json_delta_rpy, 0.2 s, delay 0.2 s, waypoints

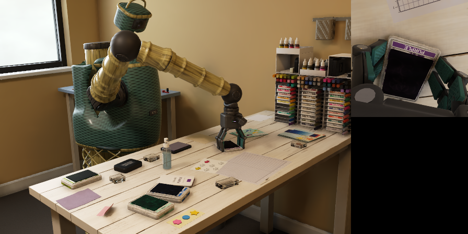R 709 -84 12, -1 0 -100, -56 -83 1, 83. Base. Camera 1506 -1471 542, -60 76 -24, 79 61 -3

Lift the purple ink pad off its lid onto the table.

{"arm": {"position": {"x": 0.4, "y": -0.1, "z": -1.7}, "rotation": {"roll": -0.1, "pitch": 0.3, "yaw": 0.1}, "grip": 0.83}}
